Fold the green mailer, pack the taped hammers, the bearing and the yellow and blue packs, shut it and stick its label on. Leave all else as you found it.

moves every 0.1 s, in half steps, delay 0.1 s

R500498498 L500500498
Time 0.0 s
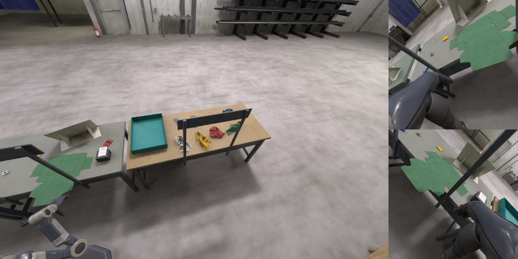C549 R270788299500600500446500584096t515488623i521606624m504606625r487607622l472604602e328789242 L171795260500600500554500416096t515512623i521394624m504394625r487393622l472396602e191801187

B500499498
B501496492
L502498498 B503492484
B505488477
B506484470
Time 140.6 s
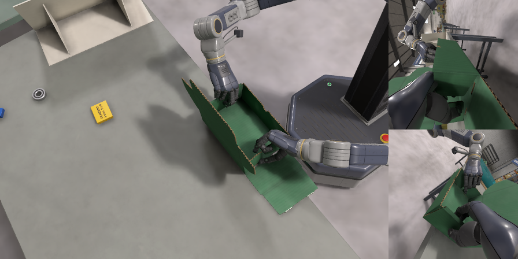C562 R501787428483597484555496416003t515545623i523562623m506563623r490543556l478542551e521775515 L526791378428566477544518412011t515471625i515435625m506457574r490460566l479461560e638797372

Rt504524488i499495499m500493497
Rt503520490i499496499m500494498
Rt503518492i500498500m500495499
Rt503516493m500496499
Rt502515494i500499500m500497499 Lm500499500
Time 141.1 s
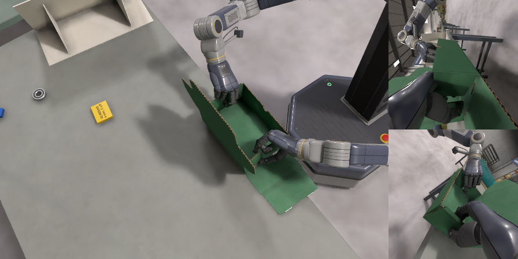C562 R501787428483597484555496416004t515544623i523563623m506563623r490544555l478542551e521775515 L526790378428566477544518412011t515471625i515435625m506457574r490460566l479461560e638797372

Rt502514495
Rt502514495m500498500 Lm501500501
R502550502508500495500t502513495i500500501
hold
hold
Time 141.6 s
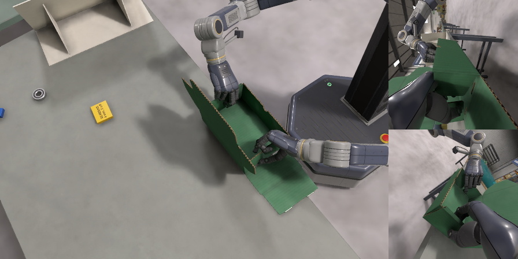C562 R501787428483597484555496416006t515543623i523564624m507563623r490544555l478542551e521775515 L526790378428566477544518412011t515471625i515435625m506456575r490460566l479461560e638797372

Rt502513495i500500499 L498500500t500504499i500496500
L498498500t500505499i500495500m500500499
L500492496
L504484494
L518468495e511484485
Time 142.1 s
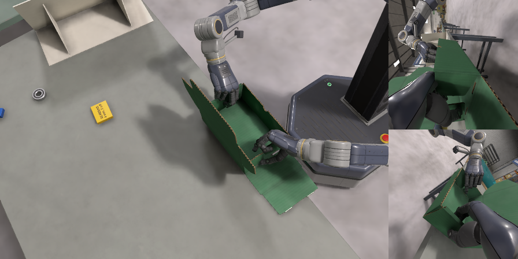C562 R501787428482597484555496416006t515543623i523564624m507563623r490543555l478542551e521775515 L526790378428566477544518412017t515475624i515431625m507456574r490460566l479461560e638796371

L534454499
L548444500508498495500
L558440499519494491500
L567442493529488486500
L569448489535486483500
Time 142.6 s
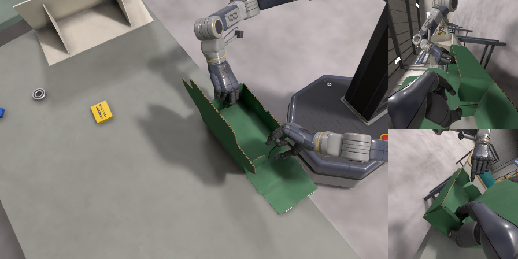C562 R501787428482597484555496416006t515543623i523564624m507563623r490543555l478542551e521775515 L537776377430569480547522414018t515476624i515430625m507456574r490460566l479461560e642792367

L571450487537486483500e535474483
L567454487537488483500
L541474491523492488500
hold
L496502500
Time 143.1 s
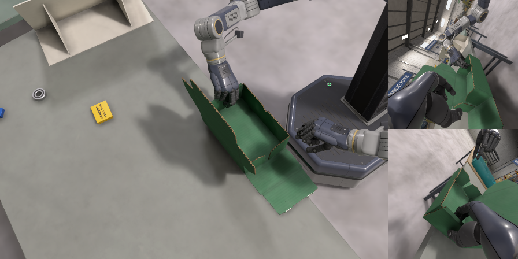C562 R501787428482597484555496416006t515543624i523564624m507563623r490543555l478542551e521775515 L555765375442581495560538429018t515476624i515430625m507456574r490460566l479461560e651786363

hold
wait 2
L496500500
L496500502
hold
hold
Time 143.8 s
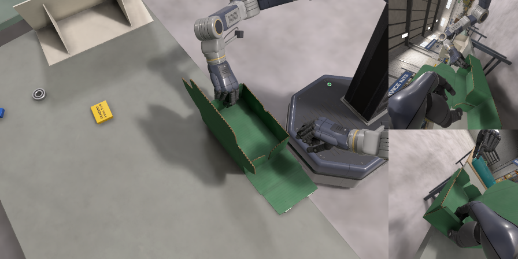C562 R501787428482597484555496416006t515543623i523564624m507563623r490543555l478542551e521775515 L555764375443582495561538430018t515476624i515430625m507456574r490460566l479461560e650786363

L496502500
hold
Rt503523490i500495499m499494498r500499502l501499501
Rt506536479i499487496m499487494
R502548502512502497500t507540475i498486495m499485493
R502548500520504502500t507540474i498485494m499484492r500500501
R502548500526506506500
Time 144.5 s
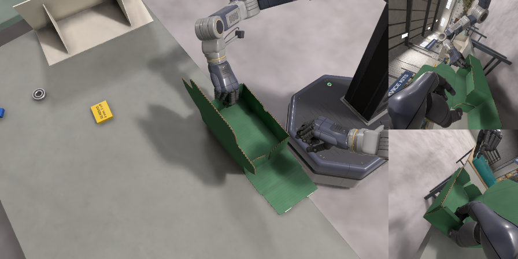C562 R501787428481597487554499416003t515544623i523562623m506563623r490543555l478541551e521775515 L555764376443582495561538430018t515476624i515430625m507456574r490460566l479461560e650786363

R502546500528506506500
R502546500528508506500l500501500
R500544500527508508500m500485494
R500542502522506506500
R498540506514502501500
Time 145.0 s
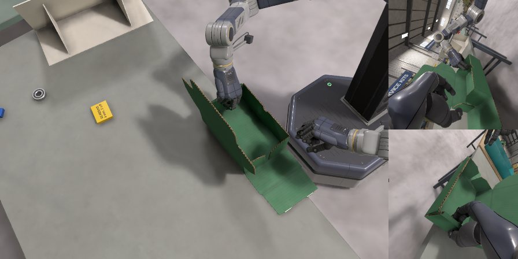C562 R501788427471595506548520414003t513543624i522560622m506561621r490543556l478542551e519769510 L555764375443582495561538430018t515476624i515430625m507456574r490460566l479461560e650786363

hold
hold
L468512502488506505500t500498500i500502500
L436524501475512512500t501492499i501508499m500500498r500499498l500500498
L424528502471516514500t500497500i500502500m499500500r500500499l500501500
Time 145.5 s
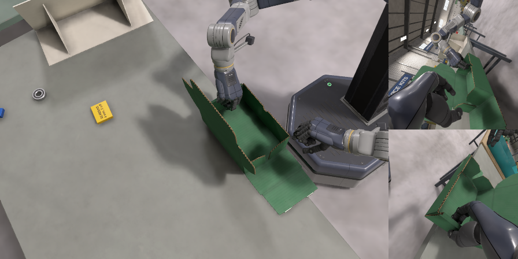C562 R501788427470595508547522415003t513543624i522560622m506561622r490543556l478542551e519768509 L553765375442581493559536428018t515476624i515430625m507456574r490460566l479461560e649786363

L428528502471516514500t499502500i499498500r500500501
L432534501469514514500t499504501m500500501r500500501l500500501
L436542499471514514500e473508510
L448554496479510510500e485518513
L464564493490504505500e495528518
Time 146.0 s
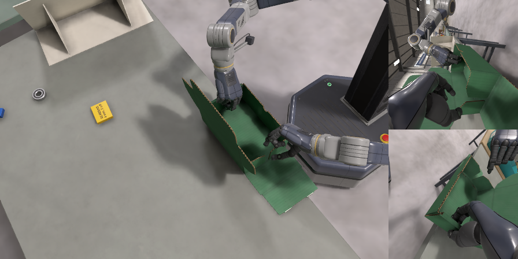C562 R501788427471595508547521415003t513543624i522560622m506561622r490543556l478542551e519768509 L533774375430569482543521412016t515475624i515431625m506456574r490460566l478461560e638787365

L479562492496502504500e501530518
L488554495
L494540498
L498526500
hold
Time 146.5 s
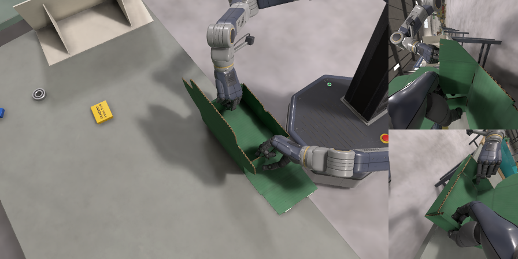C562 R501788427471595508547521415003t513543624i522560622m506561622r490543556l478542551e519768509 L527788373427565480540517410017t515475624i515431625m506456574r490460566l478461560e638794370

L498504500
hold
hold
Lt500494500i500503500
Li500504500
Lt500494500i500504500
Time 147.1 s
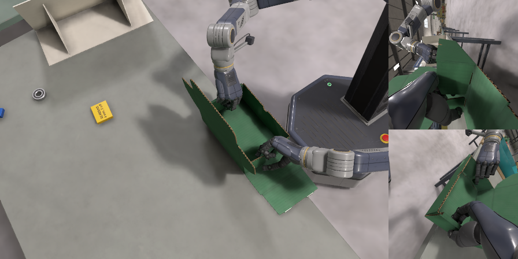C562 R501788427471595508547521415003t513543624i522560622m506561622r490543556l478542551e519768509 L528790373427566480540517410013t515472625i515432625m507457574r490460566l478461560e638795370

Lt500495500i500504500
Lt500495500i500504500
Lt500495500i500504500
Lt500495500i501504500
Lt500495500i501504500
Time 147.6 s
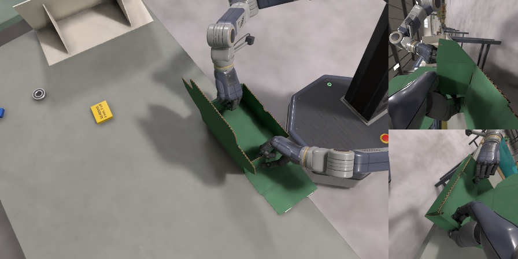C562 R501788427471595508547521415003t513543624i522560622m506561622r490543556l478542551e519768509 L528790373427566480540517410002t515464625i515438625m507457574r490460566l478461560e638795370

Lt500495500i501504500
Lt500500499i500504500
Li500504500
Lt500501500i500504500
Lt500501500i501505500
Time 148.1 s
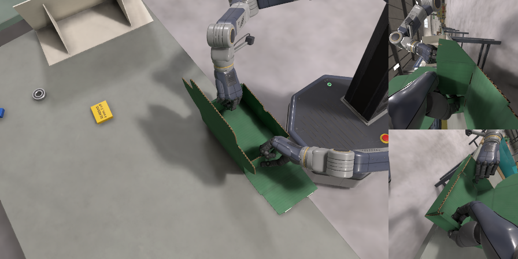C562 R501788427471595508547521415003t513543624i522560622m506561622r490543556l478542551e519768509 L528790373427566480540517410000t515462624i516444626m506456574r490460566l478461560e638795370

hold
Lt501489496i502511495m500500499r500500499l501500499
Lt503478491i504521489m500500497r500500497l501500497
Lt504470486i505526485
L498508502m500500497r500500497l501500497
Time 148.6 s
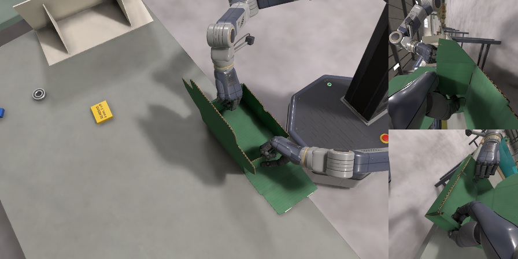C562 R501788427471595508547521415003t513543624i522560622m506561622r490543556l478542551e519768509 L528790373427566480540517410000t515461624i517449625m506456572r490460564l479461558e638795370

L496512504m500500497r500500497l501500498
L496518504m500500497r500500497l500500498
L496522504m500500497r500500497l500500498
L496528504
L496532506i505526485m500500497r500499497l500499498
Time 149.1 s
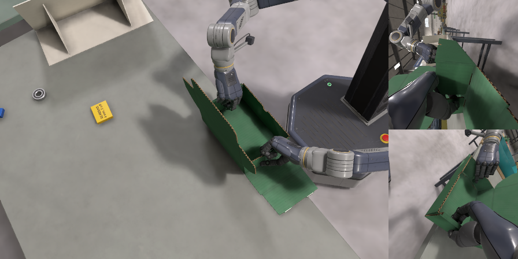C562 R501788428470595508547521414003t513543624i522560622m506562622r490543556l478542551e519768509 L527790374427566480541518411000t514460623i517448625m507456567r491460560l479461554e638796371

hold
Lm500500497l500499498
Li505527485m500499498r499499499
hold
Rt506533483i499491498m500489496 Lt503479491i504521490l500499499
R496534506t502512496i500497500m500496499 L494522502t501493497i501507497r501500500l500499500
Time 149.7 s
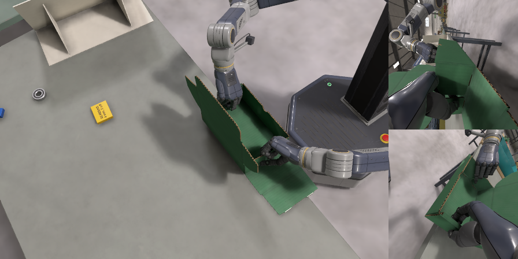C562 R501788428470595507547521414003t513543624i522560622m506562622r490543556l478542551e519768509 L527791374429567481541519411000t515459623i517448625m507455564r490459557l479459552e638795371

R496526506t500499500i500501500m500501500 L494514502t500501500i500499500m500501500l500500501
R496518506t501498500i500502500m500502501 L496506502t500502500i500498500l500501501
R496508506t501498500i500503500m500504501 L498500500t500503500i500497500
R495502508t501497499i500504500m500505500 L500492498t500504500i500497500
R498490506 L506480496t500514500i499487500m500500502r500502503l501501502
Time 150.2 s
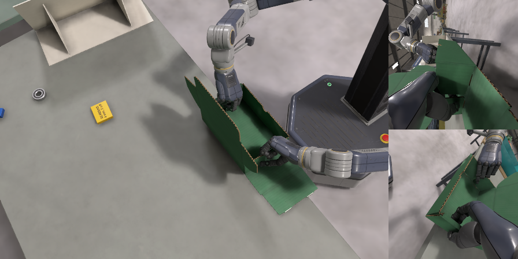C562 R501789427471595510548523415009t513539624i522563622m506564623r490543554l478542551e519767509 L527790374429568481541518410000t515462623i517445625m507456564r491459557l478460552e637795370

R502456502i500501500m500501500e495466492 L525456508t501513501i499487500m500501508r499501506l501502503
R509422493t500494500i500501501m500499501r500498502l500499502e494446479 L547434520502498500500l501501505e521480484
R514412479496502498500t501491501i501501502m500498502r500499504e498444468 L563426517515492493500i499495500m500500504r499501503l500500504e528474480
R517424463492504495500t501491501i501500502r500499503l501498505 L574430508529486486500t500501500m500500502r500500502e530474480
R523466442489506493500i501499501m500500501r500499506l501499503 L579438496539482483500m500500502r500500502l500500502e533476483
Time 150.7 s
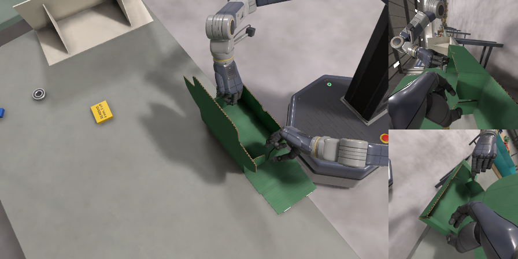C562 R502775426472596509547522415019t514532624i523566623m506566623r490542558l478541553e518758505 L536777376430569482543521412017t515476624i515431625m507457571r490460563l479461557e642791367

R526512428485508491500t501498500i500499501m500501501l500500503 L577446488542482481500
R518558447485510489500i500500501r500499505l500500502 L561460489531486484500m500499502r500500502
R508588475485510491500r500500502 L541474493521492490500l500500501
R501596492485508491500i500501500r500500502l500500501 L518486499510496495500
R500588498485506493500l500500501e510570531
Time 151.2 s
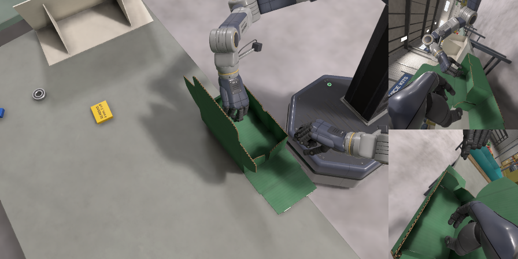C562 R507781411481598499541508409024t515527624i523566625m506566625r490540565l478540557e520765499 L554765374442582496559538428018t515476624i515430625m507456574r490460566l479461559e650786363

R500568500 L502500502
R502546502
R502528504l501499501
hold
R498526504504500498500i502503501
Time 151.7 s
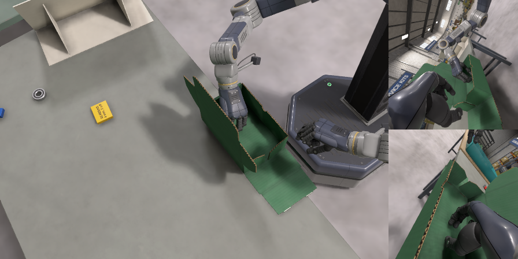C562 R507794410483598491539498408023t514527624i522565624m506566625r490541566l478540559e522776504 L555764374443582496559538429018t515476624i515430625m507456574r490460566l478461560e650786363

Ri502503502
Ri502504501
Rt501504500i501501501m500498500r500500499
Rt501509498i500499500m500496499r500500497l500500497 L500498502
Rt501511498i500498500m500495499
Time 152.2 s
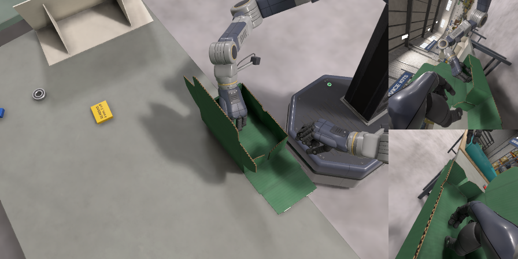C562 R507794410484598491539498408023t515527624i523565624m506565625r490541565l479539559e522775504 L555765374443582496559538429018t515476624i515430625m507456574r490460566l478461560e650786363

Rt501509498m500498499r500500497l501500497
Rt501501500i501500501m500501500r500500497l501501498
Rt500497501l501501498
Rt500495502i501502502m500502501r500501498l500501498
Ri501503502m500502501l500500499 Lt500502501i500498501
Rt500495501 Lt500509502i501490502m499499512
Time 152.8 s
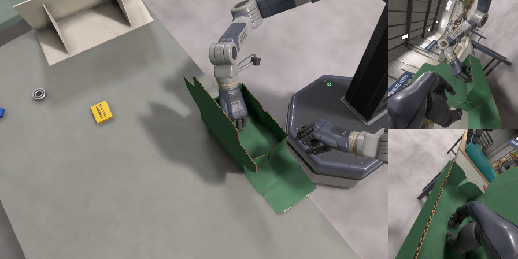C562 R508794409484598491539497408012t515536623i523562624m506564625r490541560l479541554e522776504 L555764374443582496559538429018t515476624i515430625m507456574r490460566l478461560e650786363

Rr499500501l500500501 Lt500521502i503478502m498490532
Lt500529499i506472499m496458547
Lt500526497i506476497m500447537
Lt500516497i506487497m502457517
Lm503473501
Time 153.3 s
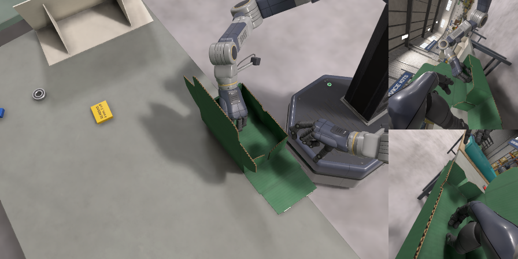C562 R508794409484598491539497408015t515534623i523562624m506565625r490541561l478541555e522776504 L555764374443582496559538429089t515508624i521397625m504412626r490460566l478461560e650786363

Lm501487499
hold
Rt500496501l501499501 L504504500504498500500t500492501i500511501m500511500
Rr500500501 L514514497514494503500t500489501i500515501m500512500
Rt500495501m500501500l500499501 L520520496520492506500t500486501i500513501m500511500
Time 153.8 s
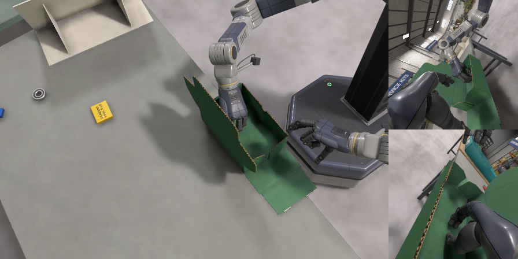C562 R508794409484598490539497408015t515533623i523562624m506565625r490541561l479540555e522776504 L556765374442582498560540431091t515507624i524402626m506401626r490460566l478461560e651787364

Ri501503501r500500502l500500501 L520522496520490506500t500488500i500511500m500512500
Rl500500502 L520524496520490506500t500488500i500511500m500512500
L520524496520492506500t500487500i500510500m500512500
Ri501504502r500500501 L520522496520492506500t500488500i500511500m500512500
L520524496520490506500t500490500i500505500m500505500
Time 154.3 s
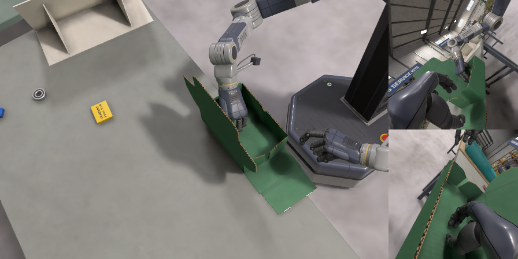C562 R508794409484598491539497408016t515533623i523563623m506566625r490541563l478540557e522776504 L561771373438578507562555444056t515489624i524419626m506418626r490460566l478461560e657799372

L520524496520490504500t500498500i500505500m500505500
L520522496520492504500t500497500m500503500
L521522494520492506500t500494499i499506499m500505499r500500499l501500499
Rr500500501l501500501 L520524496518490505500t500498500i500501500m500501500r500499500l501500500e517530543
L520524496518490505500e517528543
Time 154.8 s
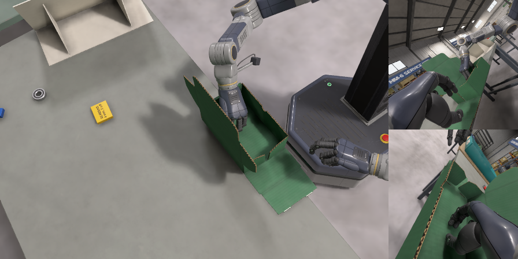C562 R508794409484598491539497408017t515532623i523563624m506566625r490541564l478540558e522776504 L568778371432572517564568464035t515478624i523429625m506428625r490460566l479461559e661809383

L522524496520492506500r500500501
Rt500496501 L520524496520492506500i500499500
L520524496520490504500
L520524496520490504500
L520524496520492506500
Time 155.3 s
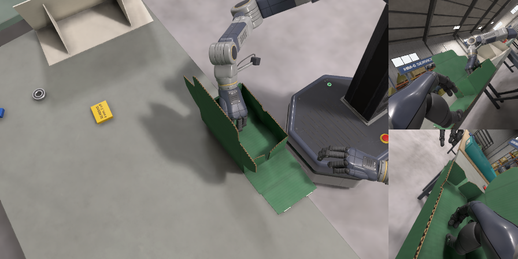C562 R508794409484598491539497408017t515532623i523563624m506566625r490541565l479540559e522776504 L574784370427564523562576483038t515479625i524427626m506427625r490460566l479461560e664817396

L516518497516494503500
hold
hold
L500500502500500500500
hold
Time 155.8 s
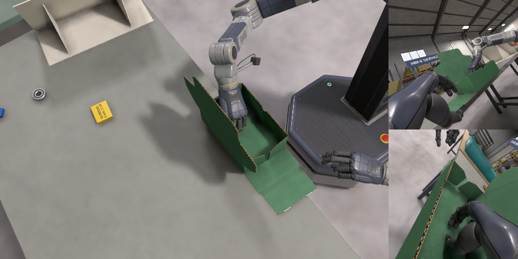C562 R508794409484598491539497408017t515532623i523563624m506566625r490541565l479540559e523776504 L576787369425561526561579493038t515479625i524427626m506427625r490460566l479461560e663820404

hold
L494540500502498502500
L492582497504496502500
L490598497506496502500
L490598497506498502500
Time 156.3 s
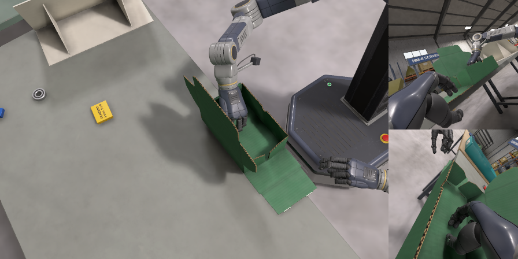C562 R508794409484598491539497408017t515532623i523563624m506566625r490541565l479540559e523776504 L576799368423559526560580496038t515479625i524427626m506427625r490460566l479461560e661823410

L490596495506498502500
L484592495506496502500
L461574489506496502500e500500494
L439546481506496502500
L441498481506496502500
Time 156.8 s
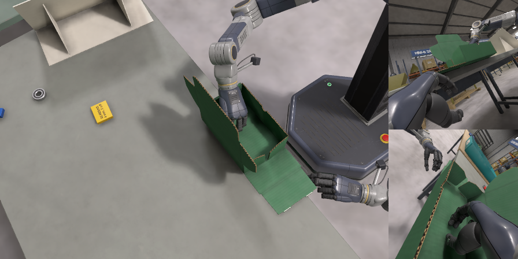C562 R508794409484598491539497408017t515532623i523563624m506566625r490541565l479540559e522776504 L569822366421554527557582503038t515479625i524427626m506427625r490460566l479461560e659825417

L453452486504498502500
L475424492498506500500
L490414495490514497500
L494412498486520495500e506468420
L492412501486524495500e503458412
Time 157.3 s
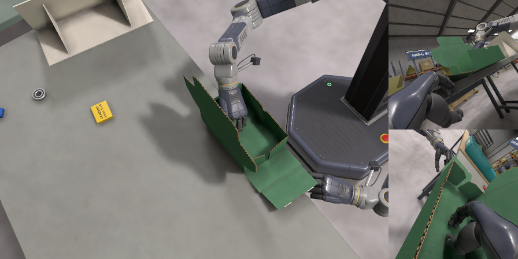C562 R508794409484598491539497408017t515532623i523563624m506566625r490541565l479540559e522776504 L560807363423555531557582497038t515479625i524427626m506427625r490460566l479461560e658821404

L485414507484526495500e493450411
L481420509484524495500e484446417
L485450507490516495500
L494482504m501499500
hold
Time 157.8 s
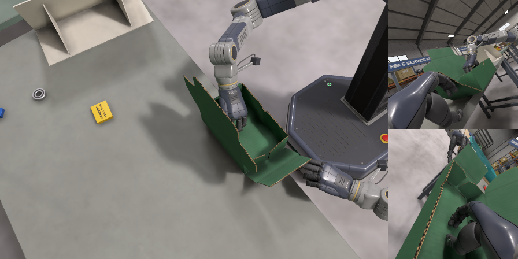C562 R508794409484598491539497408017t515532623i523563624m506566625r490541565l479540559e522776504 L557789364432563538559577477037t515479625i524427626m506427625r490460566l479461560e657809382

hold
L479468514492512499500
L458436527484524499500
L445434536482526499500
L443446538484524499500m499500500
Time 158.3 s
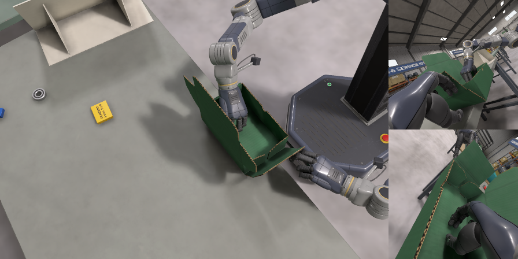C562 R508794409484598491539497408017t515532623i523563624m506566625r490541565l479540559e522776504 L552780368437566541556575464037t515479625i524428626m507427625r490460566l479461560e652803376

L443458542486524497500
L443470542484522497500e444444470
L447484542482520497500i500498500
L451494538480518494500i500497500
L459508531467512483500
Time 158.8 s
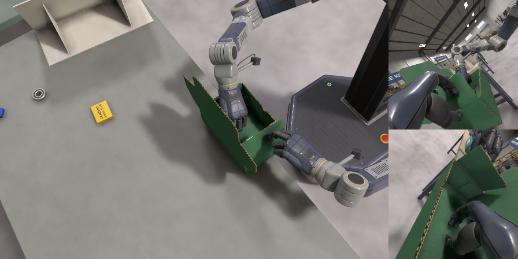C562 R508794409484598491539498408018t515532623i523562624m506566625r490541565l479540559e522776504 L537772379449574543548566442036t515479625i523431625m506427625r490460566l479461560e636788366

L468520522454506470500i501494501
L477526514450502466500i501495501e466420479
L481530513450502466500i501496501
L485530509452500470500
L489530507456498475500i500499500
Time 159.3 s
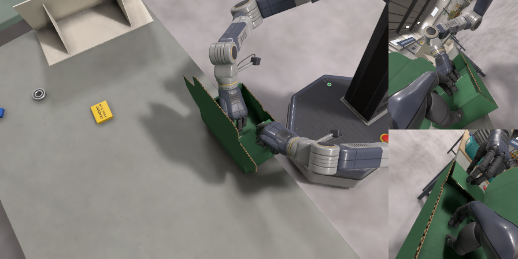C562 R508794409484598491539497408018t515532623i523563624m506566625r490541565l479540559e522776504 L531778382474596509556522420039t515480625i524424626m506427625r490460566l479461560e625769362

L496530502462496479500i499501500
L500530496467494485500i499502500
L507528487479496492500i500503500e502486496
L512520481490498495500
L509512485i500502499m501501500
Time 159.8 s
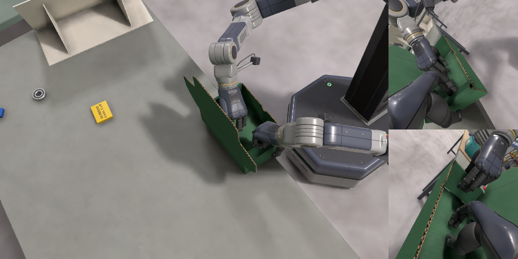C562 R507794410484598490539497408018t515532623i523563624m506566625r490541565l479540559e522776504 L532785380488597480559490420039t515480625i524425626m506426625r490460566l479461560e621761362

Li499503499
hold
Rr500500499 Li500503500
Lt500495500i500501500
Li500499500
Rl500500499 Lt500495500m499500500
